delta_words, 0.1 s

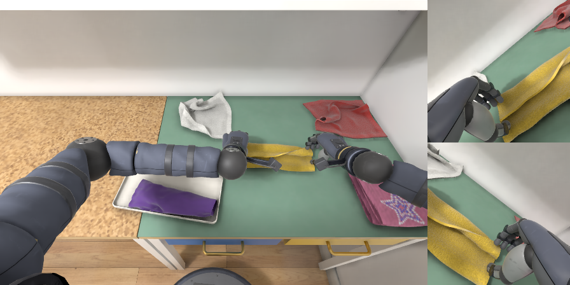R 325 563 393, -7 96 25, -5 -26 97, 35, tips 15 22 124, 21 71 125, 4 72 126, -12 72 122, -28 74 109. L 89 564 400, 9 96 25, -16 26 -95, 35, tips 15 -21 124, 21 -71 125, 4 -72 125, -13 -72 121, -28 -74 109. Base. Head 5 52. Camera 1401, 0 79 62, 100 0 0

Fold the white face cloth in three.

R right 1 up 10 tipnear 2 close 1t500500500i500500500m500499500r500500500 L left 1 up 11 away 1 tipnear 2 close 1t500500501i500500500m500500500r500500500l500501500 B500500500
